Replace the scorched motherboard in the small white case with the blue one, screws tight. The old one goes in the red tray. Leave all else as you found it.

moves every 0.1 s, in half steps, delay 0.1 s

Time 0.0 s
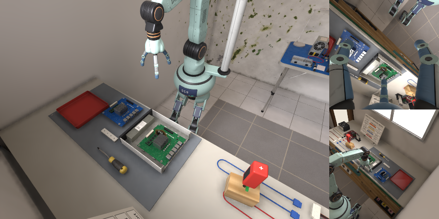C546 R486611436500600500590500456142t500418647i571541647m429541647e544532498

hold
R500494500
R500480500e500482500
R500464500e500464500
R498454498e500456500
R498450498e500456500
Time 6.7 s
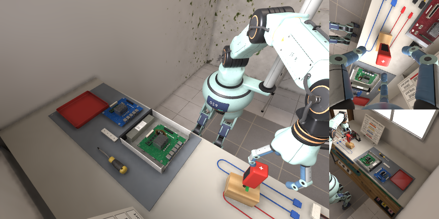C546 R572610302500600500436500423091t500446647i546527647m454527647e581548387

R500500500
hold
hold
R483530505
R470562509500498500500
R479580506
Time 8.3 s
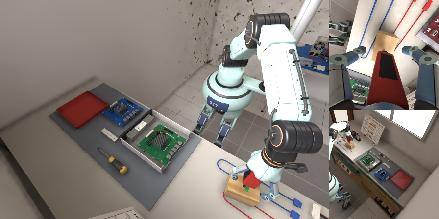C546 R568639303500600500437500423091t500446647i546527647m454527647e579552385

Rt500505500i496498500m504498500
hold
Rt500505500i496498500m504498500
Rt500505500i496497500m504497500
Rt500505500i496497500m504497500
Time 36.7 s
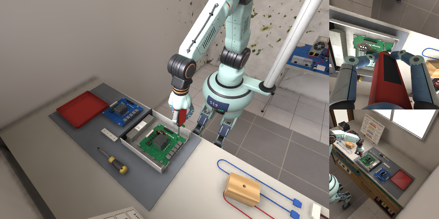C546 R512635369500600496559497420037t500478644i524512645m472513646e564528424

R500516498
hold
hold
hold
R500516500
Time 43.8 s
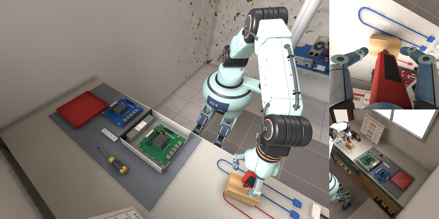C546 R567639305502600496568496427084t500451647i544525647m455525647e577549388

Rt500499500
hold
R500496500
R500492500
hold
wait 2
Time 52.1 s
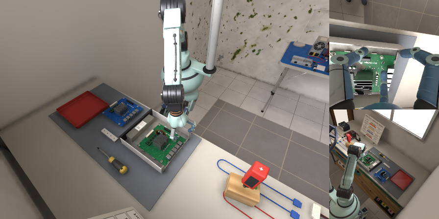C546 R513662368513599501549495413066t500453647i535520635m470517637e507549437

Rt500512488i490494499m509495498
Rt500511491i489494500m511494500
Rt500509495i494497500m510494500
Rt500507498i496497500m504497500
Rt500507499i497498499m504497499
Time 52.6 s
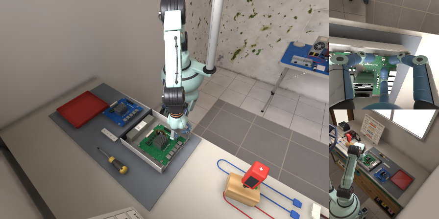C546 R512663368510599502549496413028t500471633i516509633m484510633e508550437

Rt500509500i497498500m502499500
Rt500502499i497498498m504498498
Rt500508495i489494492m512493492
Rt500505500i500500501m501500500
Rt500504501i502501502m498501502
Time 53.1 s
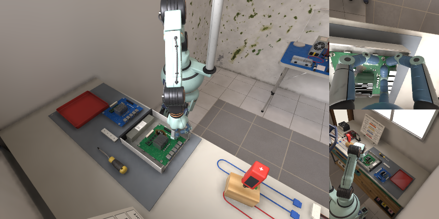C546 R512663368510599502549496413013t500480631i511506631m490506631e508549437

Rt500502503
Rt500502501m497502502
hold
hold
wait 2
R498510500
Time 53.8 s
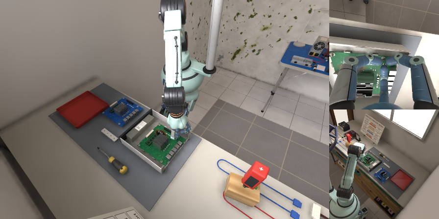C546 R512663368510599502549496413012t500486633i512507632m488507633e508549437

R498520498
R498524498
R500520500
R500514500
R500508500
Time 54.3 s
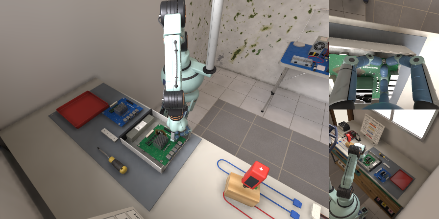C546 R512668368510599502549496413012t500486633i512507632m488507633e508552435

R500504500
hold
Rt500499501
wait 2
Rt500504501i496498500m504497500
hold
Rt500504500i496498500m504497500
Rt500500499i499500500m501500500
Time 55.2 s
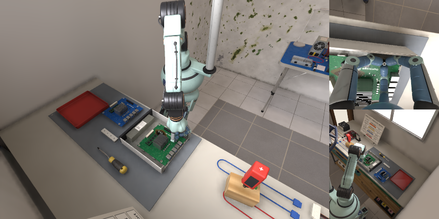C546 R512669368510599502549496413007t500489633i510506633m490506633e508552434

Rt500504496i494496495m506497495
R500500500t500509493i487493489m513493489
Rt500513491i483490485m517490485
R500498500t500511493i485492487m515491487
R500498500t500509495i488493491m512493491
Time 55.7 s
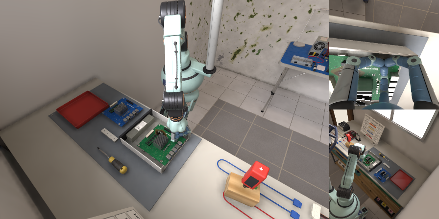C546 R512669368510599502549496413002t500491631i508505631m492505631e508552434

R500496500t500506497i491495494m509494494
R500494500t500503498i494497496m506496496
Rt500501499i498499498m502498498
R500498500
R500498500
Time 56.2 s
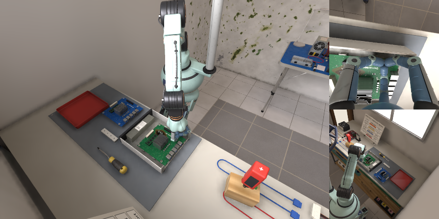C546 R512668368510599501549496413003t500491632i508505632m492505632e508552435

R500496500i497498498
hold
R500498500
R500498500
hold
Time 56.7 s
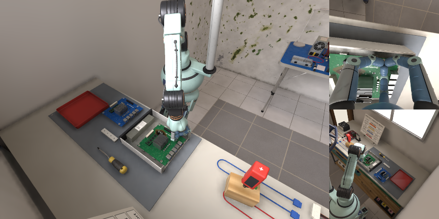C546 R512667368510599501549496413003t500491632i509505632m492505632e508551435

hold
hold
R500486500
R500470500
R500450502500500502500
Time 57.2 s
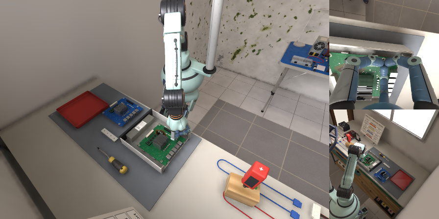C546 R512665368510599502549496413003t500491632i509505632m492505632e508551435

R493438507
R466452532500500502500
R436474559499500504500
R424490573
R421498575501500504500
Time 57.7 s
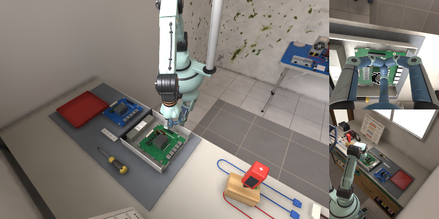C546 R502653377508600500549496413003t500491632i509505632m491505632e505541445

R419500575501500504500
R422500573501500504500
R419500575501500504500
R421498575501500504500
R421498575501500504500
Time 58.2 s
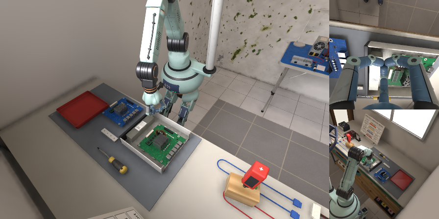C546 R478653400505600500549498413003t500491632i509505632m491505632e497533460

R422500573499500504500
R422500573501500504500
R422504573501500504500
R434520561501500504500
R453540544501500504500
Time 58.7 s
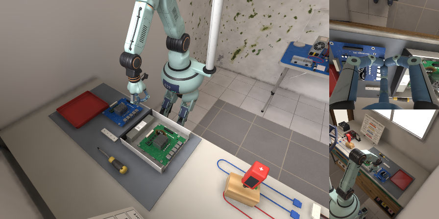C546 R459654419502600500549498413003t500491632i509505632m491505632e492530468

R476546522501500504500
R493542507
R500524500
hold
hold
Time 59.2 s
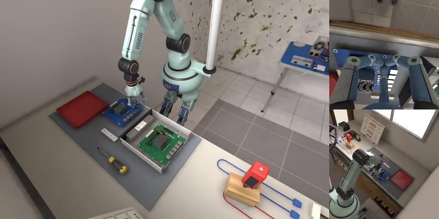C546 R454664423500600500549500413003t500491632i509505632m491505632e487533465

R500500500
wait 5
R502508502
R503514507
R503514505
R502510502
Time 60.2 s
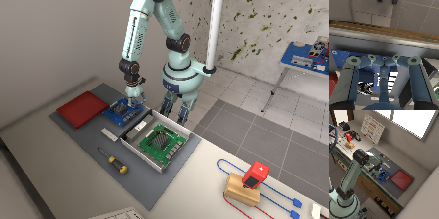C546 R455666424500600500549500413003t500491632i509505632m491505632e486534464

hold
hold
hold
R500504498
R498506498
hold
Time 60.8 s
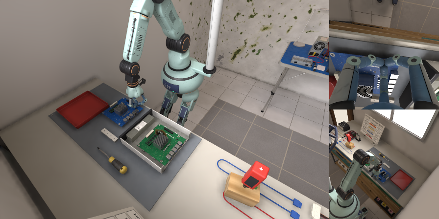C546 R455667424500600500549500413003t500491632i509505632m491505632e486534464

R500504500
hold
hold
hold
R500502500
R500504500
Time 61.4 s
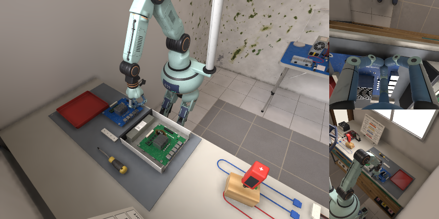C546 R455668424500600500549500413003t500491632i509505632m491505632e486535463

hold
hold
Rt500501500i498499499m502499499
Rt500500501i499500500m501500500
Rt500498500i502501500m498501500
Rt500497500i503502500m497502500
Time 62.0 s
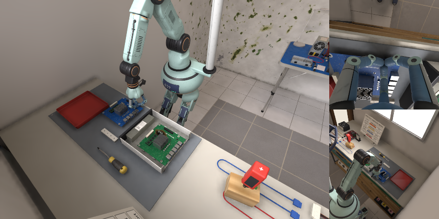C546 R455668424500600500549500413004t500490632i509505632m491505632e486535463

Rm498501500
hold
Rt500499500
Ri501500501m499501501
R500498500t500499501
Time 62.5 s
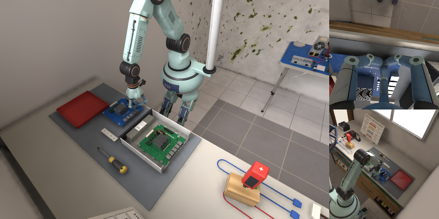C546 R455668424500600500549500413010t500487632i512507632m489506632e485535463

R500496500t500499501
R500490500
R500482500t500499500i500501500
R505458495
R513426484502504500500
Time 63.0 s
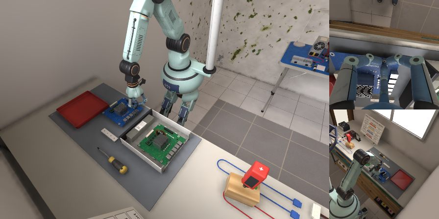C546 R455666424500600500549500413011t500486633i512507632m488507632e486534464

R533430463502508500500
R561466434502508498500
R577494414502508498500
R582502409502510498500
R581500411500510498500
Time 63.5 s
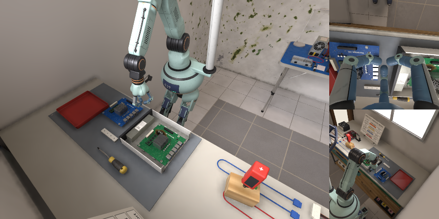C546 R467653410500600502544502410012t500486632i512507632m488507632e495531465

R583502412500508498500
R571514424500508498500
R554534441500508498500
R530544467
R512542488498502498500
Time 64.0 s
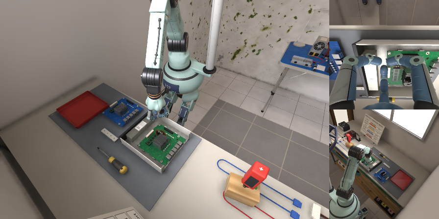C546 R486657389501600504536503407012t500486632i512507632m488507632e500538451

R502530498
R500514502
hold
R498500500
hold
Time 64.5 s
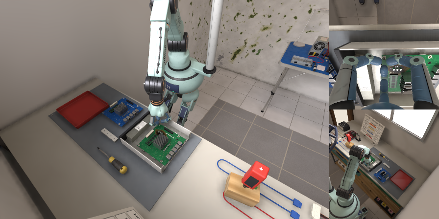C546 R488663387502600503535502406012t500486632i512507632m488507632e499541447

hold
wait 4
R502512502
R504524503
R502524500
R500518500
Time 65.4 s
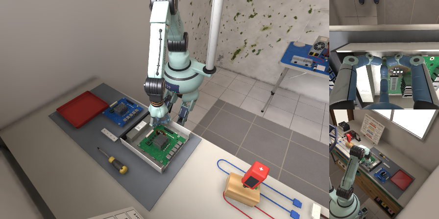C546 R488666387502600503535502406012t500486632i512507632m488507632e499542446

R500514500
R500508502
R500504500
R500502500
R500502500
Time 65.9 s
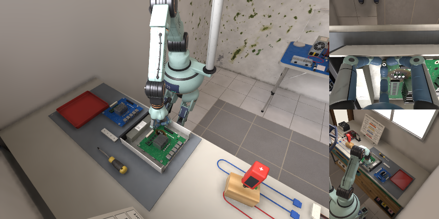C546 R488669387502600503535502406012t500486632i512507632m488507632e499544444

hold
Rm499501501
hold
hold
R500502500
R500504500
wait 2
Rt500505500i496497500m503498501
hold
Rt500502500m503498501
Rt500497500m499501500
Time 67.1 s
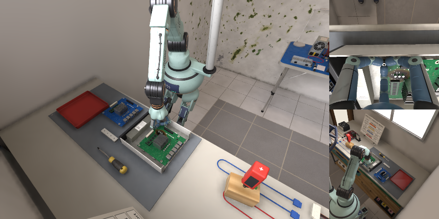C546 R488669387501600503535502406006t500489633i509505632m490506632e499544444

Rt500504497i494497496m506497496
Rt500510493i488493490m512493490
Rt500514491i484491486m517491487
R500500502
Ri486492489
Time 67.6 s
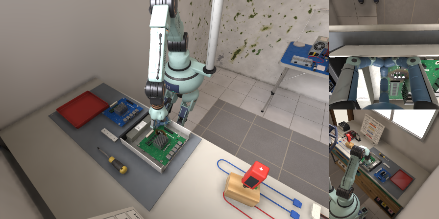C546 R488669387502600503535502406002t500491631i507503630m491506630e499544444

R500500500t500509494i487494490m514490489
R500500500t500507496i490496493m510491492
R500498500t500504498i493498496m507493495
Rt500502499i497500498m504495497
R500496500t500501500i499502500m501496499
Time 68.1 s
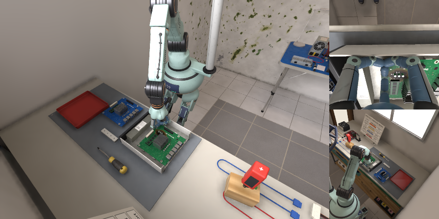C546 R488669387502600503535502406001t500492631i507503631m492506631e499544444

Ri498502499m502496498
R500498500
R500498500t500501499m503496497
R500496500
hold
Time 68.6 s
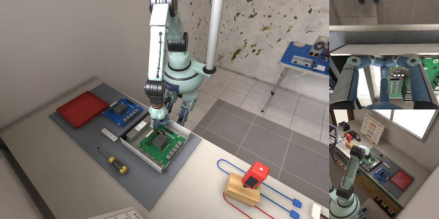C546 R488668387502600503535502406003t500491632i507505632m491506632e499544445

R500498500
R500498500
hold
Ri499499499
hold
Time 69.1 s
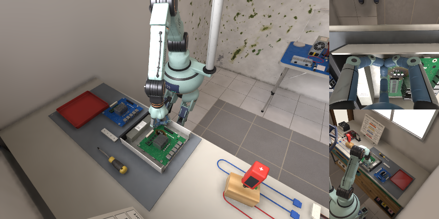C546 R488667387502600503535502406003t500490632i507505631m490505632e499543445

hold
R500488500
R500470500
R500450500
R493438507m504498497
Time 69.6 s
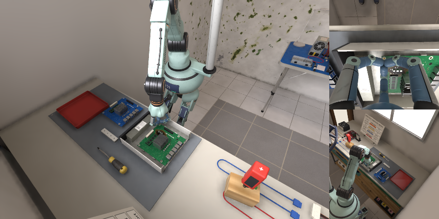C546 R488663387502600503535502406003t500490632i507505631m490505631e499542447

R466452532
R439472558500500500500
R424488571t500503498i498499499
R419496575500500502500
R419500575
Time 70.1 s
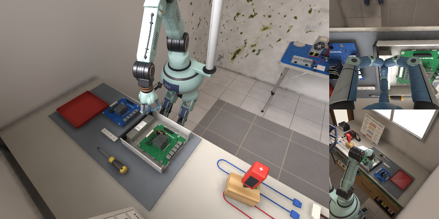C546 R474654401502600502535501406003t500491632i507505631m491505631e497534458

R421500575500500502500
R419500577
R419500575500500502500
R421500575
R421500575
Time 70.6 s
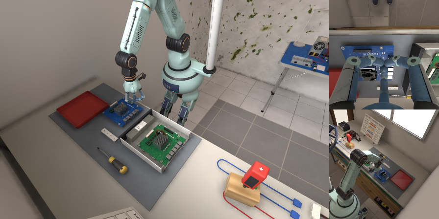C546 R452654422501600501535500406003t500491632i507505631m491505631e491530468

R419500575
R422504571500500502500
R436522559
R453540544
R475546524
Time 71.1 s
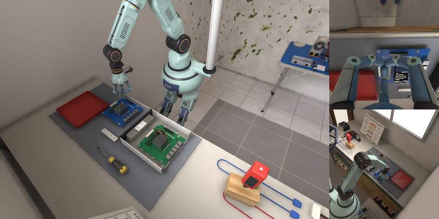C546 R433657441501600500535499406003t500491632i507505631m491505631e483531474

R493542507
R500524500
R500508500
hold
hold
hold
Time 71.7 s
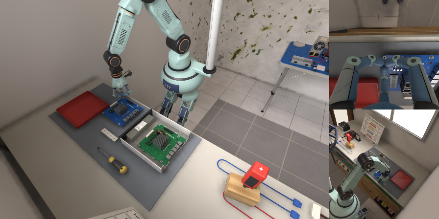C546 R431664443500600500535500407003t500491632i507505631m491505631e477535472

hold
hold
Ri499498500m504498498
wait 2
R502506500
R502512500
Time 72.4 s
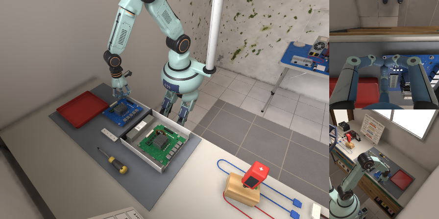C546 R431664442500600500535500407003t500491632i508504632m491505632e477535472

R502514500
R500512500
hold
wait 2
R500502502
R502506502
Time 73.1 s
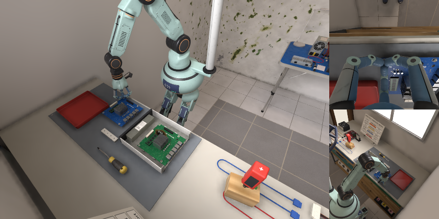C546 R431667443500600500535500406003t500491632i508504632m492505632e476536471

hold
R500504500
hold
hold
hold
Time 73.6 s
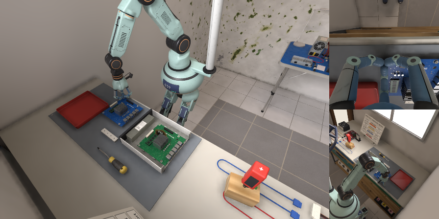C546 R431668443500600500535500406003t500491632i508504632m492505632e475536471

R500502500
R500504500
hold
hold
hold
Rt500502499i499499499m502499498
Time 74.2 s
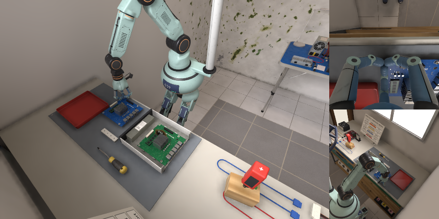C546 R431668443500600500535500406003t500491632i508504632m492505632e475537471

Rt500500499i499500500m501500500
Rt500498500i502501500m498501500
Rt500496500i503502500m497502500
hold
Ri503502500
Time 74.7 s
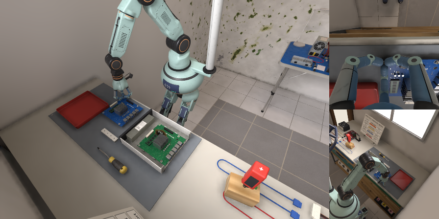C546 R431668443500600500535500406007t500488632i510505632m490506632e475537471

Rm499500501
Rm499500501
Rt500499501
Ri501500501
hold
R500498500
R500490500
R500480500
R501458492500506500500
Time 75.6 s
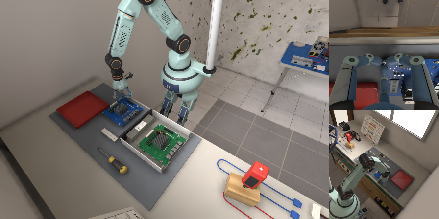C546 R431667443500600500535500407012t500486633i512507633m488507633e475536471

R506426479498520500500
R519426451498532500500
R536464415500534500500
R543494390500534500500
R544502382498536500500
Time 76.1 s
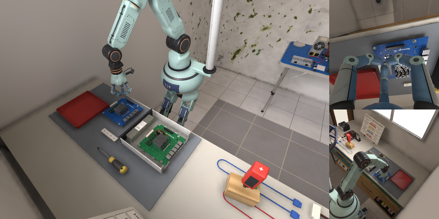C546 R435653432499600500516500401012t500486633i513507633m488507633e484531472

R546502382498536500500
R548502385498534500500
R545502386496534499500
R543502386496534499500
R543502386496534499500
